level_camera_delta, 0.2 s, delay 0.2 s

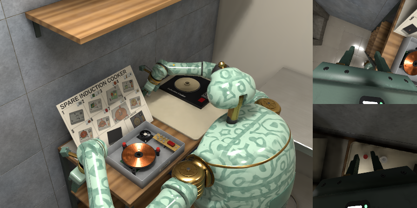R -61 1033 1409, -47 87 12, 28 2 96, 33. L -248 921 741, -31 93 21, 55 -1 84, 59. Base. Camera 1079, 1 61 79, 100 -1 0

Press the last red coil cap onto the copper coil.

R500526498 L500500500 B500500500
